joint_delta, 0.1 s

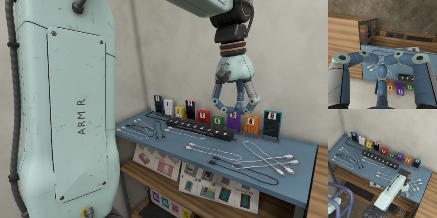R joints 20 -1 100 -3 74 -71, 367 -153 324, -3 -8 -100, 62 78 -8, 12, tips 0 -17 131, 11 6 131, -11 6 131. Torso joints 281. Base. Camera -128 -205 527, 83 45 -34, 44 -89 -11

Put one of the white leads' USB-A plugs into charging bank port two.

R496503497498501505491t500506497i494497496m506497496 B515512491
